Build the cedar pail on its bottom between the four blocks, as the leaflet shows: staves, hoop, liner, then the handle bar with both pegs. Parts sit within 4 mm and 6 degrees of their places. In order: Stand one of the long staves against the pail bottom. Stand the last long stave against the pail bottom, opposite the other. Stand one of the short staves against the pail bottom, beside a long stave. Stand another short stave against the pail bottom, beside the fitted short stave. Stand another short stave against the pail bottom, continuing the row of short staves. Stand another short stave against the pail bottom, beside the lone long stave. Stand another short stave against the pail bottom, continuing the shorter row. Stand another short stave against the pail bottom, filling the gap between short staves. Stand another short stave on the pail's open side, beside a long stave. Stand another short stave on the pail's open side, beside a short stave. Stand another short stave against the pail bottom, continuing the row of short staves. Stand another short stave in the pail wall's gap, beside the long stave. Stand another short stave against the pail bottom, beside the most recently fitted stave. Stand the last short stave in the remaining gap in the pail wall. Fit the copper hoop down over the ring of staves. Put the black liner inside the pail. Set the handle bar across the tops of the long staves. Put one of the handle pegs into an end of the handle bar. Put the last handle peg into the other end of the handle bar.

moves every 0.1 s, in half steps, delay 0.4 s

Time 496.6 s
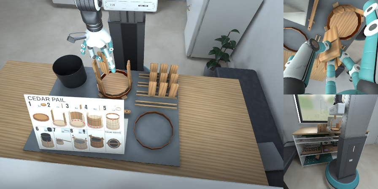C556 R459638387500600500558500582008t500488647i590471645m507510646r494510646l411471645e468530475

R499582502
R499560502
R501540504
R501518504
R499504504
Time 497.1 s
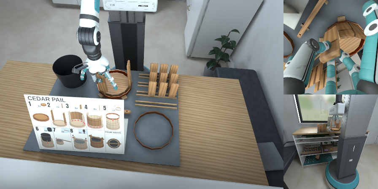C556 R453672382500600500531500595008t500488647i589471645m507510646r494510646l411471645e464543460

Rt499513492m496491494
R499498502
hold
hold
R501500504498498499500
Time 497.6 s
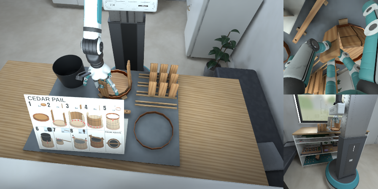C556 R453682382500600500531500595008t500488647i589471645m507510646r494510646l411471645e463548455

R503504511497498497500
R507506519495498496500
R509508526
R508512525496500499500
R503514518
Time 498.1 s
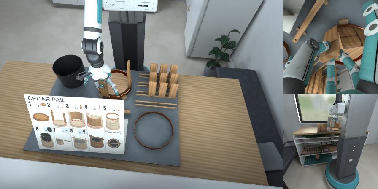C556 R454682383500600499531501595008t500488647i589471645m507510645r494510646l411471645e463548456

R500516508
R497518503
R497520503
R498522501
R498518501
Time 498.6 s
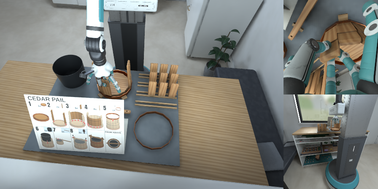C556 R456686387502600496530503595008t500488647i589471645m507510645r494510646l411471645e464546457

R499512504
R499506504
Rt499513492m497491495r504488493
hold
Rt499513492r504488494
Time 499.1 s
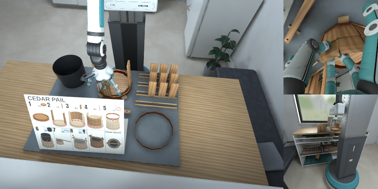C556 R455691387502600496530503595008t500488647i589471645m507510645r494510646l411471645e463550454

Rt499513492r504489494
Rt499506497m498496498r502495498
R499500502t500500501m500501500r500500499
Rt500499500r500501500
Rm501501500r499501500
R499498502t500500499
R499496502t500499499m501501500r499501500
R499488502t500494499i503499499m504504499r496504499l497499499
R498478501t500490499i512496493m505507500r494507500l487496493
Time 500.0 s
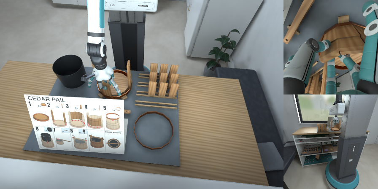C556 R455692388502600496530503595011t500486648i589471645m508511646r493511646l411471645e463550454

R499460502501502498500t500493500i513496492r495506500l487496492
R503442503501506498500i515495490m502503502l487496492
R514424502500516500500i511496492l489497492
R528410504500530500500i508497494l490497492
R545408504502544501500t500501500i506498495l493498494
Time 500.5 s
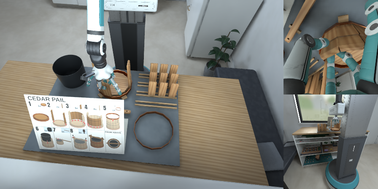C556 R455689388502600496530503595024t500479646i595469642m512516645r489516646l404468642e463549455

R557414504502560501500i505499496
R567434504502570501500i504499497
R571454505502576501500
R574468504502580501500
R574480504500578500500
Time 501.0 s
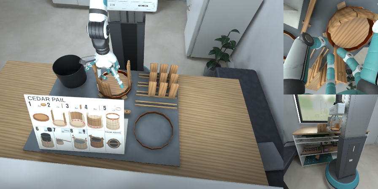C556 R463667388501600496556503583028t500478646i610464632m513518647r487518646l389464631e468537466

R574490504500578500500
R573496506500578500500
R571498505498578501500
R569500505498580501500
R567506504498580501500
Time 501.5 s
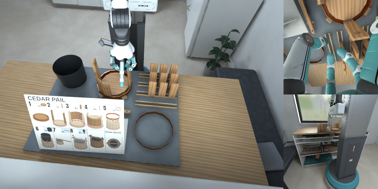C556 R484657389497600497597504524028t500478646i613463629m513518647r487518646l387464630e477532472

R565514504497582503500
R561522505495584503500
R557532506493584502500
R548548505493586504500
R538562505493586504500
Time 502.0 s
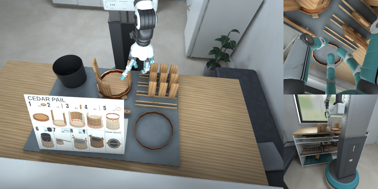C556 R504658390493600499586506450028t500478646i613463629m513518647r487518646l387464630e486534471

R526562503493576502500
R516556502493562502500
R508546502496546501500
R503534505496530501500
R499518502498516499500
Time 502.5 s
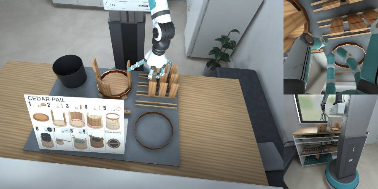C556 R517669391488599500530504405028t500478646i613463629m513518647r487518646l387464630e496542464

hold
hold
hold
R497506503498500499500t500503500m497496499r501498500
R497516503t500505500m496495499r502496500
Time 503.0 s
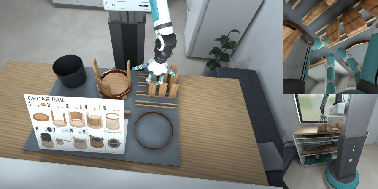C556 R520681391487599502490501400028t500478646i613463629m513518647r487518646l387464630e499549459

R497524503
R498526501t500505500m497496500r503496500
R498524501t500505500m498496500r503496500
R497520503t500505500m497496500
R499510504t500505500m497496500r503496500
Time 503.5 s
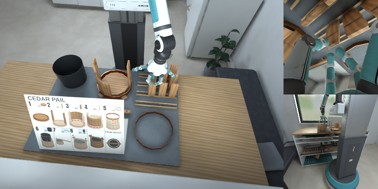C556 R519684391487599501491500400021t500482646i613463629m510514646r488516646l387464630e499550459

Rt500499500m500500499r503496500
Rt500502499m499498499r500499500
Rt500507496i499500501m497495497r502497497l501500501
Rt500512493i496501504m495491495r504494495l504501503
Rt500514492i493502506m493489493r506491493l507502506
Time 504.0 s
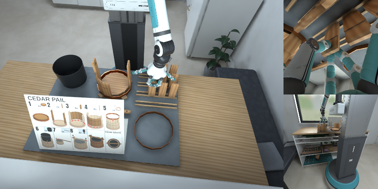C556 R519689391487599501491500400011t500487647i613463629m507511647r492512647l387464630e500553456

R498490501i493503506
R498478501i494502505l506502505
R496458501498506499500i494502505r505492495l506502505
R492440500498514499500i494502505m495489494l506502505
R482422497499528498500i494502504l506502504
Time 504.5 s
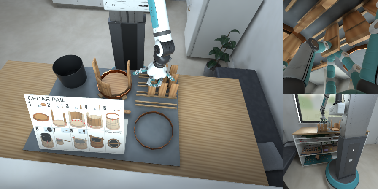C556 R519689391487599501491500400009t500488646i610464632m506510646r492511646l391465633e500553456

R471414492499542498500i497501502l502501502
R455416483497558495500
R440426477497572495500i497501501l502501501
R425442473499584496500
R414462472499592496500
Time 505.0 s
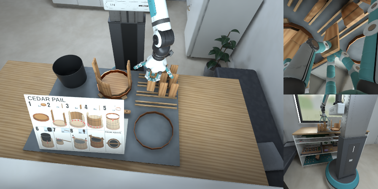C556 R517674390489599501475499403008t500488646i599468640m506510647r493511646l401468641e497546461

R415480478501594498500i495502503m495489493l503501502
R422490488502594499500i494502503l504501502
R440504508502594499500
R458518525502590499500
R475536539504578501500i498500501r504492495l502500501
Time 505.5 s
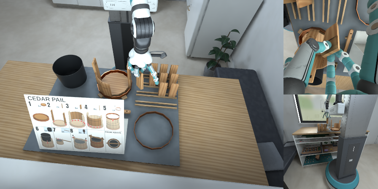C556 R501659384495600505420499441008t500488646i596469642m506510647r493511646l403469642e486540464

R488552544506566502500
R498558543504552501500
R502556536502538501500
R503550526502520499500
R500538515502508499500
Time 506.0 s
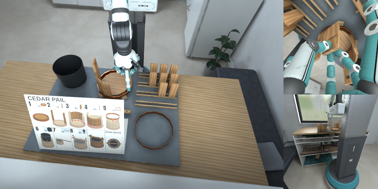C556 R486664388503599510404500528008t500488646i590471645m506510646r493510645l408470644e478540463

R498520506500504500500m496489494r503492496
hold
hold
hold
R493498504
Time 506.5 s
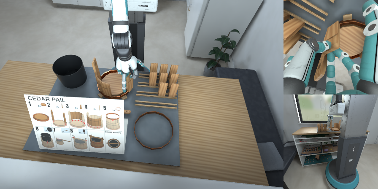C556 R487677394506599511414499551008t500488646i589471645m506510646r493510645l409470645e478543460

R486498506501502498500
R478500512
R475504516501502498500
R482508514
R491512510m497488493r502492495
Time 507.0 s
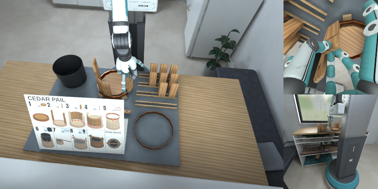C556 R486678395506599511414499552008t500488646i589471645m506510646r493510646l409470645e478543459

R496516507
R499518504
R499520504
R499520504
R498516501
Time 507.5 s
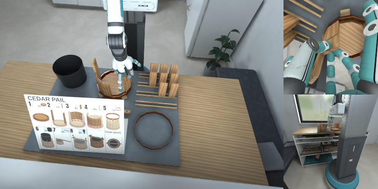C556 R482681397507599511415500553008t500488646i589471645m506509646r493510645l409470645e475543459

R498510501
Rr501492497
hold
R499500502
hold
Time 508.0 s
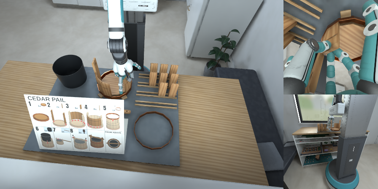C556 R482686398507599511415500553007t500488646i589471645m506509646r493510645l409470645e475546457

Rt500510494m498491495r501494497
Rt500504498m499497499r500498499
Rt500499500m500501500r500501500
hold
Rt500499500m501501500r499501500
R497498503
R497494503t500497500m502502500r498502500
R498486501t500493499i508498496m505506499r495506500l493498496
R499474502500498500500t500492499i513496492m506507499r495506500l488496492
R499456502498496499500t500495500i516495490m504505501r497505501l487496492
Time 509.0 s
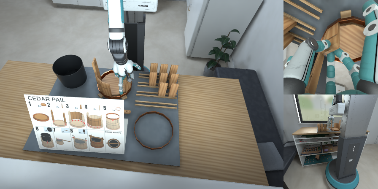C556 R482687398507599511415500553012t500486647i589471645m507511647r492512646l409470645e475546456

R499438502498492499500i513496491r499502501l488496491
R501416504498484499500i510497492m501501501l490497492
R507404504498474499500i508497494l495499496
R517404507497462497500i506498495
R526412510495450496500l496499497
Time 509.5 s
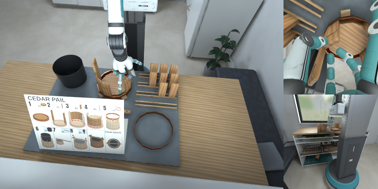C556 R482679398507599511414501551027t500478646i602467637m512518646r487517646l396466637e475543459

R540428513493438496500l496499496
R551448517493430496500l497499497
R559472519493422496500l497499497
R565492520492416498500l496499496
R567508521492414498500
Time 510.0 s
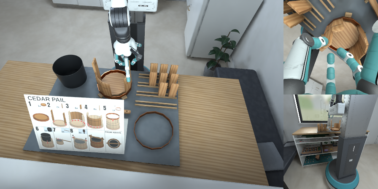C556 R487655399505599508402504517028t500478647i612463629m513518647r487518647l390464632e477531473

R567520519494414498500l497499497
R563536520494416498500
R557552518494418498500
R547568517494426498500
R538578513496438501500
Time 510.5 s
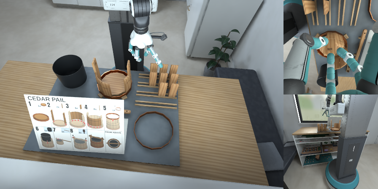C556 R505652404502600504418505442028t500478647i612463629m513518647r487518647l389464631e483527480

R526578510496452501500
R516570509498464499500
R509552507498476499500
R501536502498488499500
R499518504
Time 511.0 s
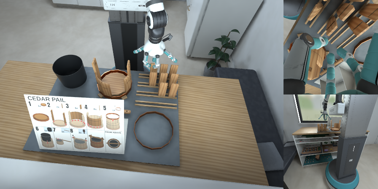C556 R519669408500600501475501403028t500478647i612463629m513518647r487518647l389464631e492533474

hold
hold
R498496501
hold
hold
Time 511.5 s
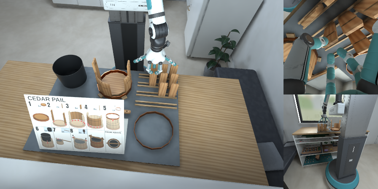C556 R521681409500600500490500400028t500478647i612463629m513518647r487518647l389464631e496539468

R498512501500498500500t500504500m498497500r502497500l499499498
R496528501t500505500m497495500r503496500
R498536501t500505500r503496500
R498538501t500505500m497495500r503496500
R498536501t500505500m497495500r503496500
R497530503t500505500m496495500r503495500l496499496
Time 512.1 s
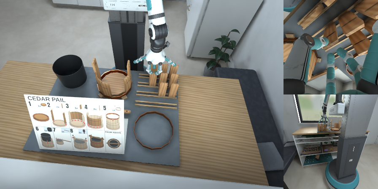C556 R521683409500600500491500400025t500480647i612463629m512517647r488517647l390464631e497539467

R499516504t500506500m496495500r503495500
Rt500501499m499499499
Rt500506496i499500501m497495496r503496496l497499497
R498498501t500511493i495502505m495491494r505492494l499500499
Rt500515491i494502505m493489492r507491492l503501502
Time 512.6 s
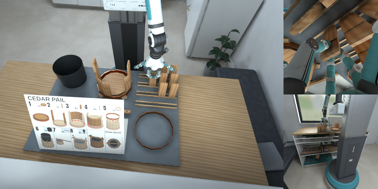C556 R521693408500600501491501400011t500486647i612463629m508511648r492511647l391464633e499546462

R498496501i494502505l505502504
R498488501i494502505m494490494l504502503
R498478501i494502505r506491494l502501502
R499462504i494502505
R497442503
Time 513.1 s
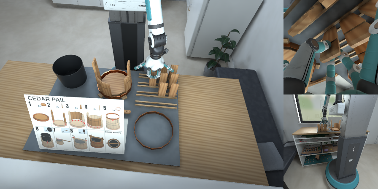C556 R521693408500600500491500400008t500488647i608465634m506509646r493510646l395466636e499546462

R496418501500502500500
R493402496500508500500r505490494l501500500
R486392492500520500500
R477390485500532500500m495489493l502500501
R467398476500548500500l505501503
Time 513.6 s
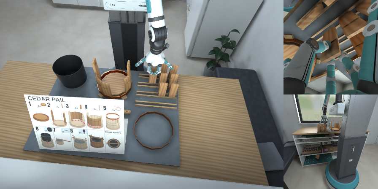C556 R521682408500600500491500400008t500488646i600467640m506510647r493510646l399468640e497541466

R459412468502562501500
R449434459500576500500
R442452455500586500500
R439468452500590500500
R439480452500590500500
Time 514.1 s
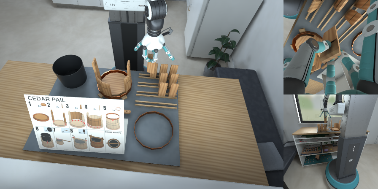C556 R515654403500600500460500408007t500488646i600468640m506509646r493510646l403468642e489529479

R440490454500592500500
R440494456499592502500
R440498462499592502500
R442500469498592501500
R447512483498588499500
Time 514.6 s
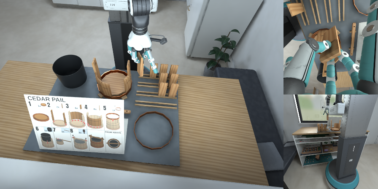C556 R499644390500600500405500468007t500488646i600468640m506509646r493510646l406469643e483529477

R453526497500582500500
R462548510500570500500
R468568516498556501500m496489494l501501500
R480588519499540502500
R486602519500528500500r505490494l502501501
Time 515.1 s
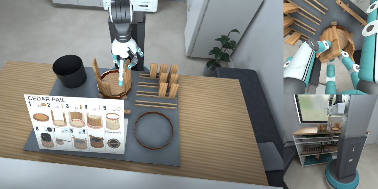C556 R485645381500600500411500545007t500488646i600468640m506509646r493510646l406469643e478533470

R492596512498516499500l503501501
R496580507498506499500
R498560506
R499540504r504490494l502501501
R498518501
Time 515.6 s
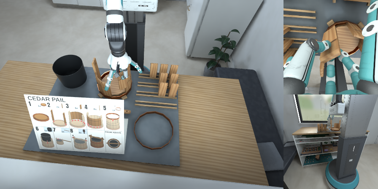C556 R478669385500600501444499583008t500488646i600468640m507509647r493510646l407470644e475539463

R498504501
hold
hold
R495502509
R489506516498502499500
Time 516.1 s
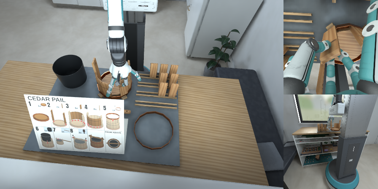C556 R478682385500600500445500584008t500488646i600468640m507509647r493509646l411471645e475546457

R484508520
R483510524m497488494
R488512520
R496514513
R498518508
R499520504
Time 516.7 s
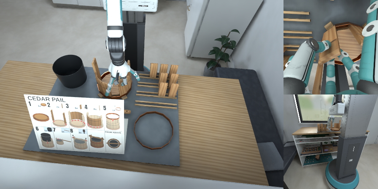C556 R476683388500600499446501584008t500488646i600468640m507509647r493509646l411471645e474545457

R499520502
R499520502
R499516504
R499510504
hold
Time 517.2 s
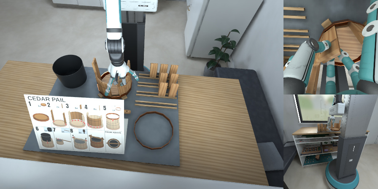C556 R475688390500600499446501584008t500488647i600468640m507509647r493509646l411471645e474547456

hold
R498500501t500511494m497491495r503493496
R498502501t500504498m499497499r501497499
R498500501t500499500m501500500r500501500
Rm501501500
